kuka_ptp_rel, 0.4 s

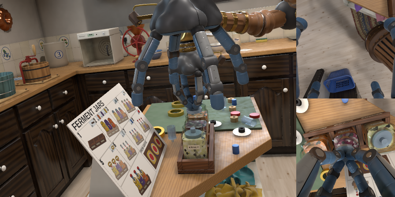R joints -2 4 -2 98 0 -102 0, 566 -203 181, -1 -1 -100, 100 9 -1, 11, tips 0 -16 178, 14 0 179, 0 15 179, -16 -1 179. L joints -12 27 10 89 -5 -116 90, 712 193 344, 0 0 -100, 0 -100 0, 195, tips 0 110 179, 110 0 179, 0 -110 179, -110 0 179. Torso joints 690. Base. Camera 912 736 491, -19 -94 -26, -96 24 -14

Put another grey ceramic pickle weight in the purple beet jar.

R: PTP_REL {A1 -0.22, A2 0.26, A3 -0.21, A4 -0.77, A5 0.02, A6 0.49, A7 0.43}
R: GRIP(0.0)
L: PTP_REL {A1 0.03, A2 0.04, A3 0.01, A4 -0.09, A5 0.01, A6 0.04, A7 -0.03}
